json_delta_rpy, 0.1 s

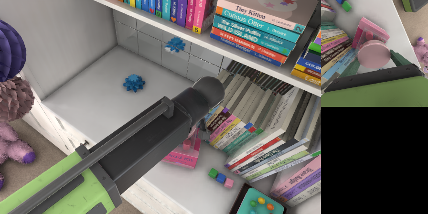R 758 -57 186, 16 31 -94, -89 46 0, 101. Camera 371 -248 816, 50 35 -79, 58 -81 1

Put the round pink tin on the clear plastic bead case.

{"arm": {"grip": 0.80}}
